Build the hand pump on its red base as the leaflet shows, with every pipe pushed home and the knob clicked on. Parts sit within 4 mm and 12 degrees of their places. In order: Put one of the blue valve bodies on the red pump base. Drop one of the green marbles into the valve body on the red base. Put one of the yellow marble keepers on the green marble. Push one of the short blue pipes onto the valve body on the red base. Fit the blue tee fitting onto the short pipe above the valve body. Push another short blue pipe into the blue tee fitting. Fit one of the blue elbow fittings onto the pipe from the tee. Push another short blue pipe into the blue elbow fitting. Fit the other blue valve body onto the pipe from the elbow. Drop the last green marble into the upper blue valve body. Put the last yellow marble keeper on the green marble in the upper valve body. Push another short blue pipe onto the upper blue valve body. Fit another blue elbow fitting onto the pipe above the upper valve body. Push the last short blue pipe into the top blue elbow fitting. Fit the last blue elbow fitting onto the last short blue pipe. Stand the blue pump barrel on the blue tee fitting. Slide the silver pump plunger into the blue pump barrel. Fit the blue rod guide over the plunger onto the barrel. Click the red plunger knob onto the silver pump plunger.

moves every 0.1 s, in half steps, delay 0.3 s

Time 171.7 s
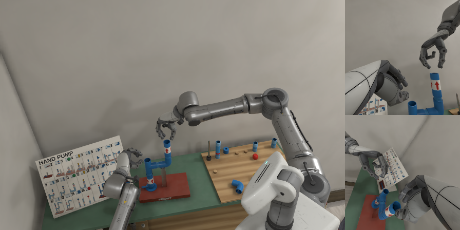C536 R480738533500600500408500540027t515529635i525572635m507573636r489543571e592686513 L446754515546559566528561426012t516463634i526436635m506435635r489456571e429761377

R606536507498494500500e590510492
R602544505498494498500
R600546505500492498500
R598550505500492498500
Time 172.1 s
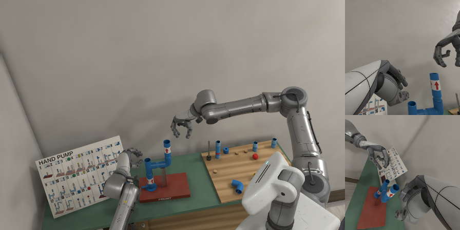C536 R503740535499600500407499537030t515528635i525574635m507575636r489543571e615686512 L447753515546559566528561426012t516463634i526436635m506435635r489456571e429761377

R598552505498492500500
R596552503498492500500
R594554503498492498500
R594556503500494498500
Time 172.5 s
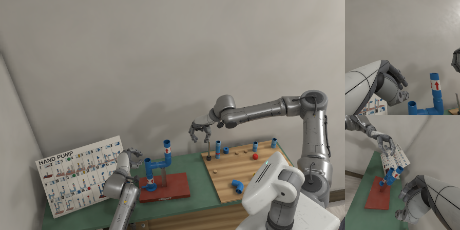C536 R523751537499600501405499531030t515528635i525574635m507575636r489543571e634689508 L447753515546559566528561426012t516463634i526436635m506435635r489456571e429761377

R592556505500492498500
R592558503500492500500e547502471
R590558502500492500500
R588560504500492498500
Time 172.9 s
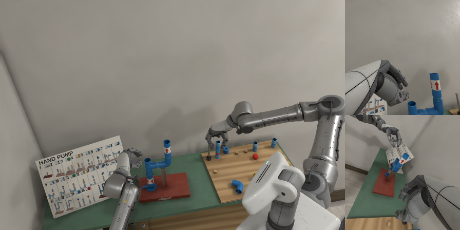C536 R543763538500600501403500526030t515528635i525574635m507575636r489543571e648692501 L447753515546559566528561426012t516463634i526436635m506435635r489456571e429761377

R588562504498494498500
R586564504498494500500
R584566502500494500500
R582568502502494498500
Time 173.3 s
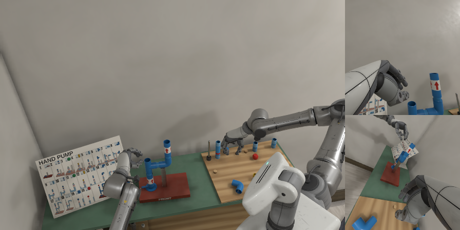C536 R562776540500600500402500521030t515528635i525574635m507575636r489543571e658692495 L447753515545559566528561426012t516463634i526436635m506435635r489456571e429761377

R578572502500494498500
R572576502500494498500
R560578502500494498500
R548574501
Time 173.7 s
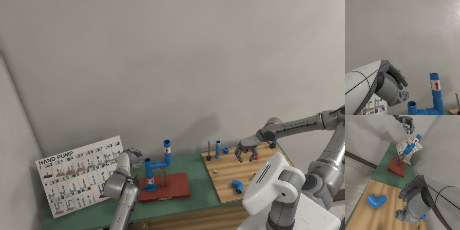C536 R580791541500600500401500516030t515528635i525574635m507575636r489543571e663694492 L447753515545559566528561426012t516463634i526436635m506435635r489456571e429761377

R528560499500498500500
R512542496500498500500e488524516
R502522498e486510514
R500508498e490506510
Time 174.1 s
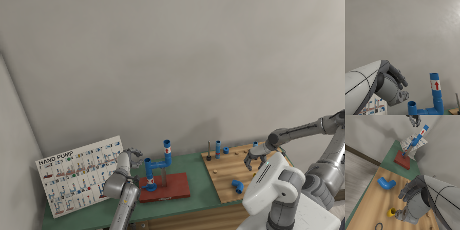C536 R590807541500600500401500513030t515528635i525574635m507575636r489543571e663700493 L447753515545560566528561426012t516463634i526436635m506435635r489456571e429761377

hold
hold
hold
hold
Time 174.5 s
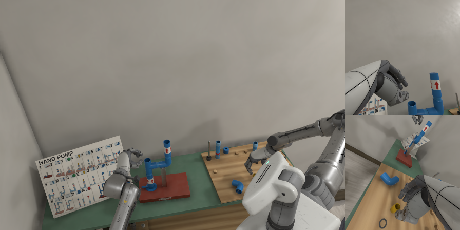C536 R590810541500600500401500513030t515528635i525574635m507575636r489543571e661701494 L447753515545559566528561426012t516463634i526436635m506435635r489456571e429761377

hold
hold
R498496498
hold
R498498498
R498498498
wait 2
R498508496500498500500
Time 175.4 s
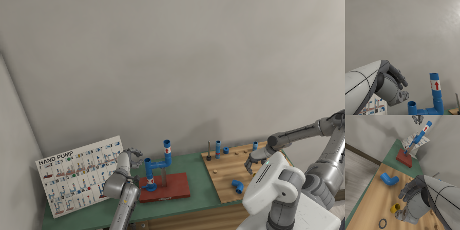C536 R590810542500600500401500513030t515528635i525574635m507575636r489543571e661701494 L447753515545560566528561426012t516463634i526436635m506435635r489456571e429761377

R498518496
R498522498
R500520498
R500514496
hold
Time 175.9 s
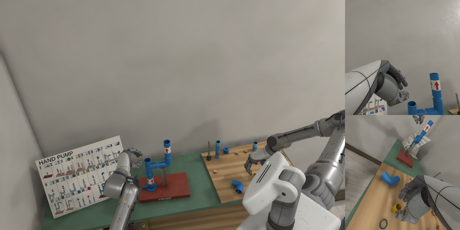C536 R590813541500600500401500512030t515528635i525574635m507575636r489543571e660704496 L447753515545560566528561426012t516463634i526436635m506435635r489456571e429761377

hold
hold
Rt501506500i500497500m500496500
Rt501508500i500495500m500494500
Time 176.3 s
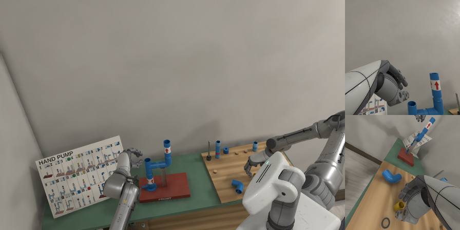C536 R590816541500600500401500512030t515528635i525574635m507575636r489543571e660705496 L447753515545560566528561426012t516463634i526436635m506435635r489456571e429761377

hold
Rt501506500i500495500m500494500
Rt501506500i500495500m500494500
Rt500501500i500495500m500497500
Rt500501499m500500499
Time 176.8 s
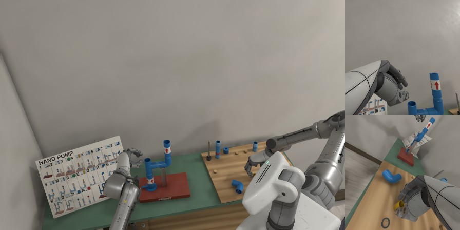C536 R590816541500600500401500512018t516535635i525569635m507569636r489543571e660705496 L447753515545560566528561426012t516463634i526436635m506435635r489456571e429761377

Rt501507498i500498499m500496498r500500499
Rt501510497r500500497
Rt501508498i500500499
Ri500498499r500500497
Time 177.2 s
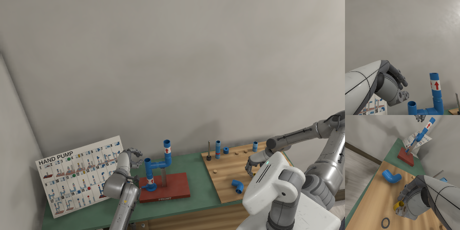C536 R590816541500600500401500512016t516534635i525566636m507567636r489543571e660705496 L447753515545560566528561426012t516463634i526436635m506435635r489456571e429761377

Rr500501497
R498492498
R498480498
R494464498
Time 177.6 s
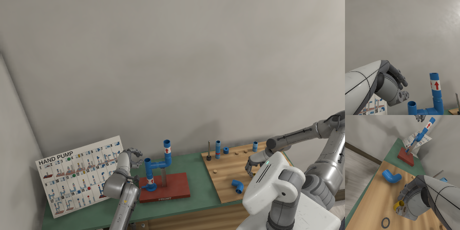C536 R590816541500600500401500512014t516537635i526567635m507567636r489544568e660705496 L447753515545560566528561426012t516463634i526436635m506435635r489456571e429761377

R486452496
R468440495500498500500
R446430495500496500500
R430424494500496500500r500500499
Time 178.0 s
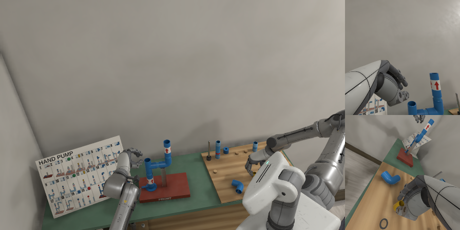C536 R589811541500600500401500512014t516537635i526567635m507567636r489544566e661702495 L447753515545560566528561426012t516463634i526436635m506435635r489456571e429761377

R422422494500496500500
R420424492500496500500i499497499e472482517
R418426492500494500500e467486521
R416428492500494500500e461488525
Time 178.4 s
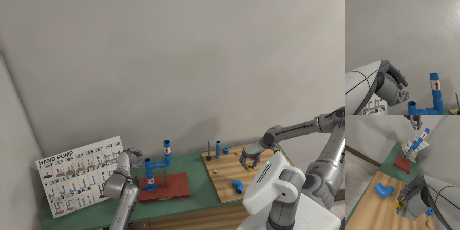C536 R577797541500600500400500510014t516537635i526567635m507567636r489544566e659697495 L447754515545559566528561426012t516463634i526436635m506435635r489456571e429761377

R414430492500494502500
R414432492500494502500
R414432492500494500500
R414432492500494500500
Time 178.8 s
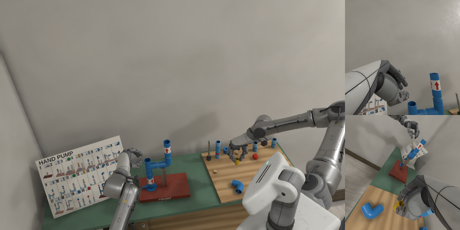C536 R562783540500600500400500506014t516537635i526567635m507567636r489544565e654694498 L447753515545559566528561426012t516463634i526436635m506435635r489456571e429761377

R412434492500494502500
R412434492502496502500e433486528
R412434492502494500500
R410434492500494500500
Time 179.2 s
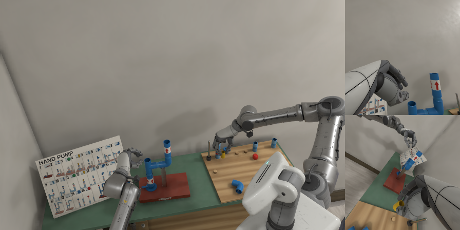C536 R542768538500600500400500501014t516537635i526567635m507567636r489544565e642692505 L447753515545560566528561426012t516463634i526436635m506435635r489456571e429761377

R410438492500494502500
R410438492502494502500
R410438492e413482518
R410440492500496500500e410480514
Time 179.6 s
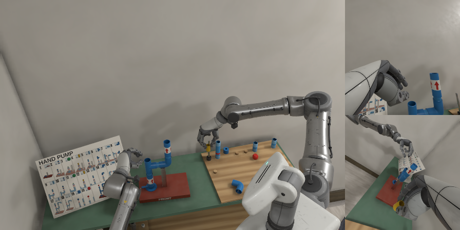C536 R523754537500600500400500497014t516537635i526567635m507567636r489544565e627689510 L447753515545560566528561426012t516463634i526436635m506435635r489456571e429761377

R408442491500494500500
R406444491
R406448491502496502500
R412458492t501507498m500495498r500501499
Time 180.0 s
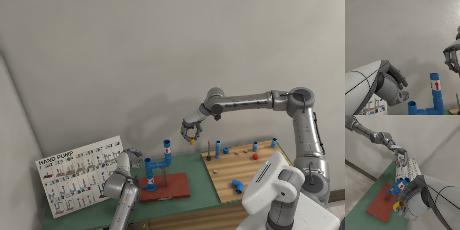C536 R504742536500600499400500493014t516536635i526567635m507567636r489544565e610685512 L447753515545559566528561426012t516463634i526436635m506435635r489456571e429761377

R420474492502498502500e410496494
R442492492502498500500
R472510495r500500499
R494516498
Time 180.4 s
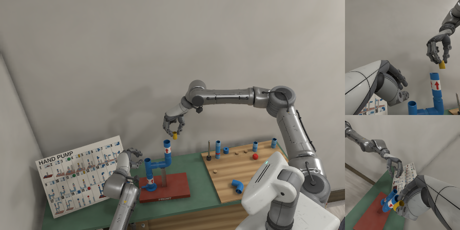C536 R484733535499600500400499491014t516536635i526567635m507567636r489545565e591683512 L446754515545559566528561426012t516463634i526436635m506435635r489456571e429761377

R502510500
R504504500
R502500498
hold
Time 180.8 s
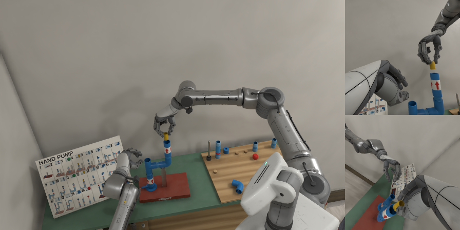C536 R478734534500600500401500490014t516536635i526566635m507567636r489545564e587684511 L446753515546559566528561426012t516463634i526436635m506435635r489456571e429761377

hold
hold
hold
hold
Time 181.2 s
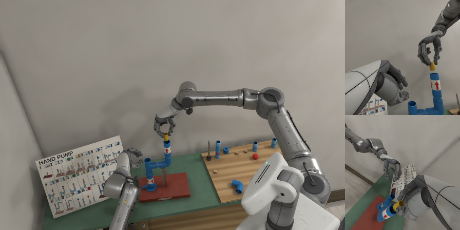C536 R478735534499600500401499490014t516536635i526566635m507567636r489545563e587684512 L446753515546559566528561426012t516463634i526436635m506435635r489456571e429761377

hold
R504500496
hold
hold
R502498498
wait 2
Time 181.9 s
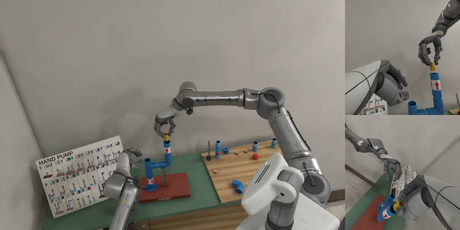C536 R478735534499600500401499490014t516536635i526566635m507567636r489545563e587684512 L446753515546559566528561426012t516463634i526436635m506435635r489456571e429761377

R504500496500500502500
R504504496502500504500
R506504496502500504500
R506506496502500504500
R504510496
R502516496
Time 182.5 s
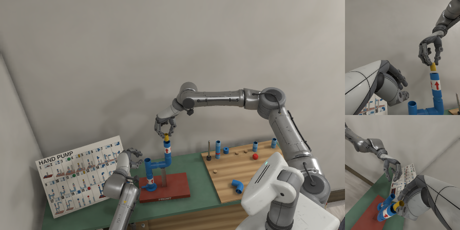C536 R479736534498600501401498490014t516536635i526566635m507567636r489545563e589685512 L446753515546559566528561426012t516463634i526436635m506435635r489456571e429761377

R500518498
R500520498
R502518498
R502516498
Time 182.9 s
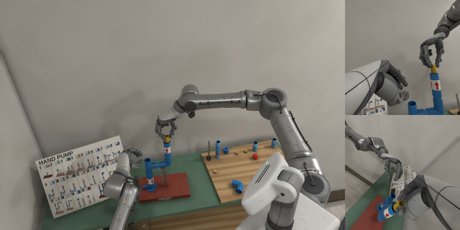C536 R479738534496600502401497490014t516536635i526566635m507567636r489545563e590686512 L447753515546559566528561426012t516463634i526436635m506435635r489456571e429761377

R502508498
hold
hold
Rt502506499m499496499
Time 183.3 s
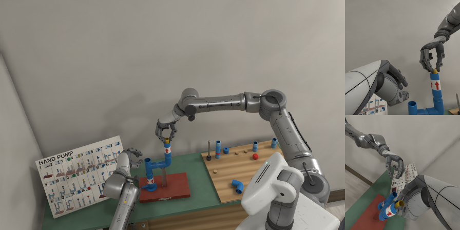C536 R479743534497600501401497490014t516536635i526566635m507567636r489545563e590688513 L446753515545559566528561426012t516463634i526436635m506435635r489456571e429761377

Rt501502500i500499500m500499500
R502500498t500499500i500501500m500501500
hold
Rt500499500i500501500m500501500
Ri500502500m500501500
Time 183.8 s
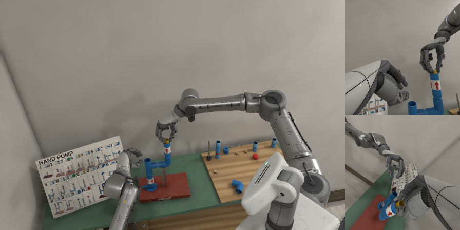C536 R479743534496600501401497490015t516536635i526567635m507567636r489545563e590688513 L446753515546559566528561426012t516463634i526436635m506435635r489456571e429761377

Rt500497500i500503500m500503500
Rt499493499i500507500m500507499r500499502
Rt499493499r500499505
Rm500503499r500499506
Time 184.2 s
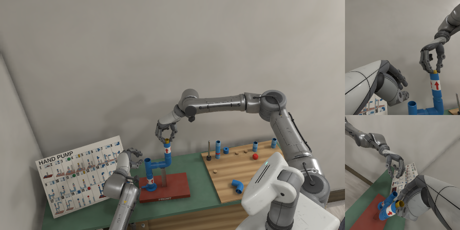C536 R479743534496600501401497490018t516534635i526568635m507569636r489545563e590689513 L446753515546559566528561426012t516463634i526436635m506435635r489456571e429761377

Ri500501500r500499505
hold
Ri500499500r500500502
Rr500500501
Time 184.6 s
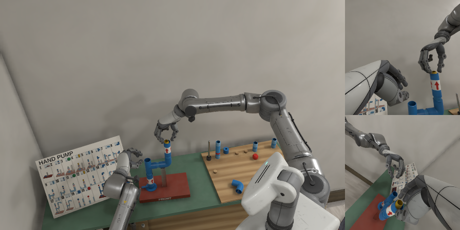C536 R479743534496600501401497490031t515528634i526575635m507575635r489544568e590689513 L446753515546559566528561426012t516463634i526436635m506435635r489456571e429761377

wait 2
R502480496t499496500i500504500m500504500
R504462498
R518450506500502500500e506478494
R540452517500506500500
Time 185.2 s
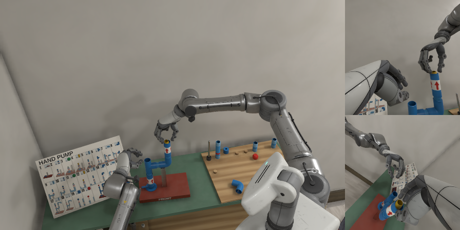C536 R479743534496600501401497490031t515527634i526574635m507574635r489544571e590689513 L446753515546559566528561426012t516463634i526436635m506435635r489456571e429761377

R567470530500508500500
R589494542500510500500
R601514549498512500500e572510502
R599524547498514498500e570510498
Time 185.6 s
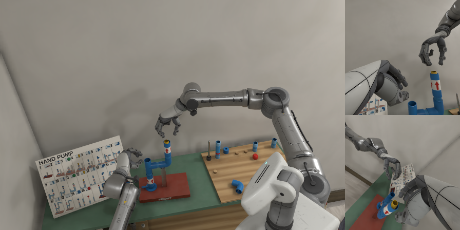C536 R484734536496600502400496493038t514523634i526578635m507578635r489543571e597684512 L446753514546559566528561426012t516463634i526436635m506435635r489456571e429761377

R597528545500514498500e564508496
R593534545500514498500
R593536545500514498500
R593538545498516498500
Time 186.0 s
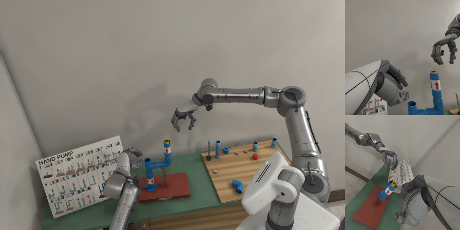C536 R504737547497600501400497502038t514523634i526578635m507578635r489543571e614685512 L447753515545559566528561426012t516463634i526436635m506435635r489456571e429761377

R593540543498518500500e552514489
R593542543500518500500e550512487
R591542543500518498500e542514489
R589542542500518498500e538516489
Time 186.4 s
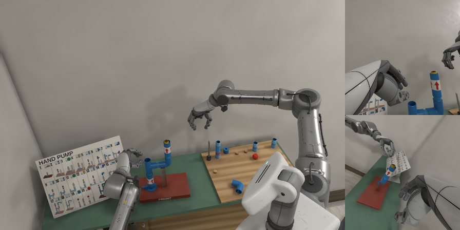C536 R524745557497600501401497513038t514523634i526578635m507578635r489543571e628688510 L447753515546559566528561426012t516463634i526436635m506435635r489456571e429761377

R589546540500518498500e536518489
R589546540500518498500e530516491
R587546542500518498500
R587548542500518498500
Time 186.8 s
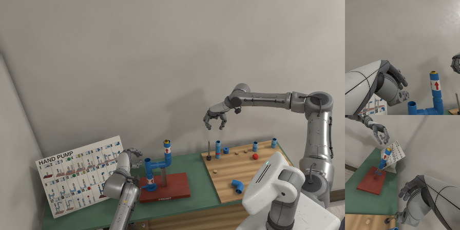C536 R543755567498600501403498526038t514523634i526578635m507578635r489543571e638691506 L447753515545559566528561426012t516463634i526436635m506435635r489456571e429761377

R587550540500516498500
R587552538500516500500
R585552538500518500500
R583554538500518498500e504524502
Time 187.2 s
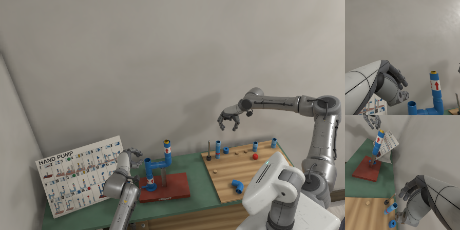C536 R562766576499600500408499538038t514523634i526578635m507578635r489543571e644695504 L447753515545560566528561426012t516463634i526436635m506435635r489456571e429761377

R581556538502516498500e498524506
R579560538502514498500e494534510
R577564536502512498500e490540512
R575568534500512498500
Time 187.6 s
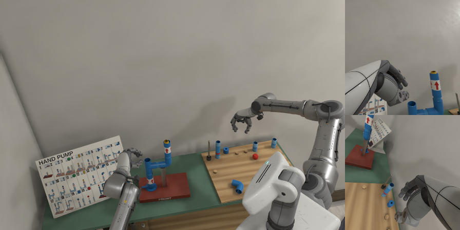C536 R578776584499600500412499548038t514523634i526578635m507578635r489543571e647698504 L447753515545560566528561426012t516463634i526436635m506435635r489456571e429761377

R565572530500512498500
R549572521500510500500
R530560511502506500500
R514542504
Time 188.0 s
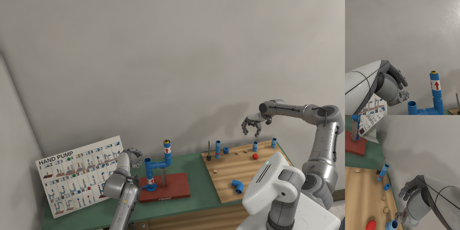C536 R594790593500600500417500556038t514523634i526578635m507578635r489543571e646706505 L447753515545560566528561426012t516463634i526436635m506435635r489456571e429761377

R502520498502502498500
R500506496
R498498498
R498498498
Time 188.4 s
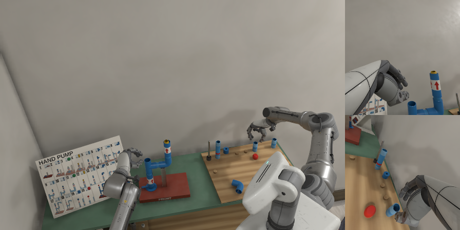C536 R602804597500600500420500560038t514523634i526578635m507578635r489543571e643716507 L447753515545560566528561426012t516463634i526436635m506435635r489456571e429761377

hold
hold
hold
hold
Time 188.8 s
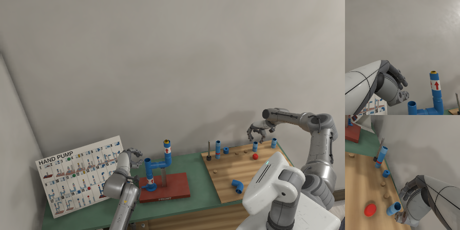C536 R602805597501600500420500560038t514523634i526578635m507578635r489543571e643716507 L447753515545560566528561426012t516463634i526436635m506435635r489456571e429761377

R498496496
R496494496
hold
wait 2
R498510496500500502500
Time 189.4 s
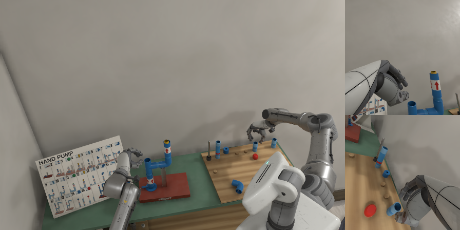C536 R601804597501600500420500560038t514523634i526578635m507578635r489543571e643716507 L447753515545560566528561426012t516463634i526436635m506435635r489456571e429761377

R496524496
R498532496
R500530498500500500500
R500518498
R500506496
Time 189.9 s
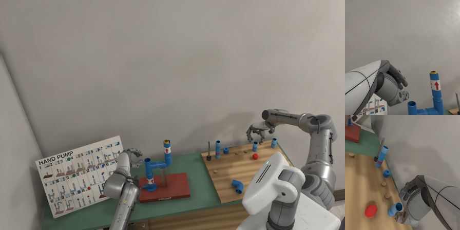C536 R601807596500600500420500560038t514523634i526578635m507578635r489543571e642718507 L447753515545560566528561426012t516463634i526436635m506435635r489456571e429761377

R500498496
hold
hold
hold
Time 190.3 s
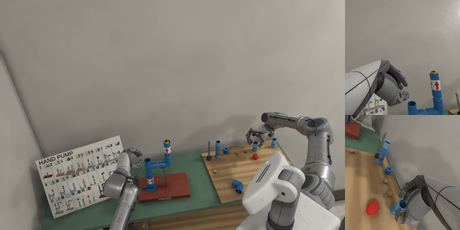C536 R601812597500600500420500560038t514523634i526578635m507578635r489543571e641721507 L447753515545560566528561426012t516463634i526436635m506435635r489456571e429761377

Rt501504500i500497500m500497500
Rt501505500i500496500m500496500
Rt501505500i500496500m500496500
Rt501504500i500496500m500496500
Rt501503500i500496500m500496500
Rt500503500i500496500m500496500
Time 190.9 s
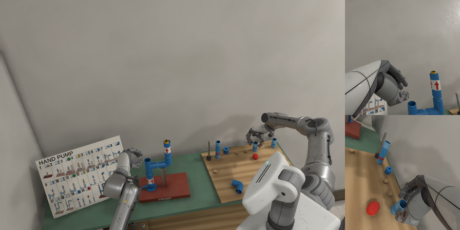C536 R601812596500600500420500560032t515527634i526575635m507575635r489543571e641722507 L447753515545560566528561426012t516463634i526436635m506435635r489456571e429761377

Rt500503500i500496500m500496500
Rt501503500i500496500m500496500
Rt500499500i500496500m500495500
Ri500495500m500501500
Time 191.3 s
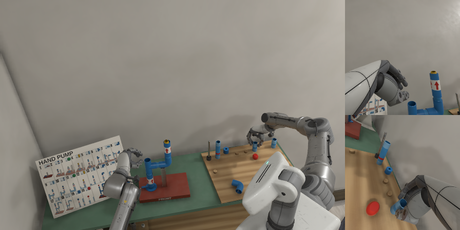C536 R601812597500600500420500560024t515531634i526570635m507571635r489543571e641722507 L447753515545560566528561426012t516463634i526436635m506435635r489456571e429761377

Rt500506498i499499499m499498499
Rt502517496i499497499m499496498r500500497
Rt502523493i498494497m499491496
Rt501515496i499493498m500493497r500500497
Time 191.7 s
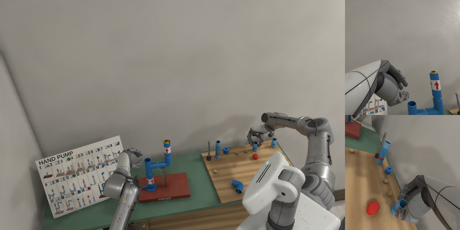C536 R601812597500600500420500560022t515529634i526567635m507568635r489543571e641721507 L447753515545560566528561426012t516463634i526436635m506435635r489456571e429761377

R498490496t501513496i499492497m500492497r500500497e490496506
R498478496t501513496r500500497
R500466496t501514496r500500497
R500462496t501514496i499493498r500501497
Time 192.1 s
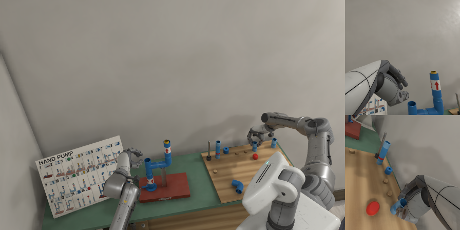C536 R601812596500600500420500560019t516533634i526568635m506569635r489544568e641721508 L447753515545560566528561426012t516463634i526436635m506435635r489456571e429761377

R490456492t501514496r500501497
R476448485t501514496r500501497
R457436477t500514496r500501497
R439428466t501515496i498492498e504442496
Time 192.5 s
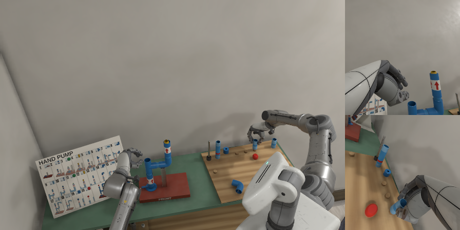C536 R601806596500600500420500560019t516533634i526567635m507568635r489544564e643715507 L447753515545559566528561426012t516463634i526436635m506435635r489456571e429761377

R425424460t501518495i498491498m500491497r500501499e498438496
R419428456t501520494i498490497m500490496r500501499
R417432456t501521493
R415434456500498500500t501521493i498489496
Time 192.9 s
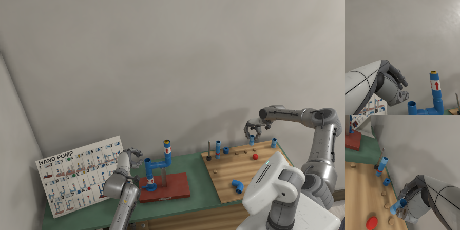C536 R591793591500600500420500560019t516533634i526567635m507568635r489545561e645703505 L447753515545559566528561426012t516463634i526436635m506435635r489456571e429761377

R415434454498494500500t501521493
R413436454498488502500t501521493e478472505
R413436454500484502500t501521493i498490497
R411438454500482500500t501521493
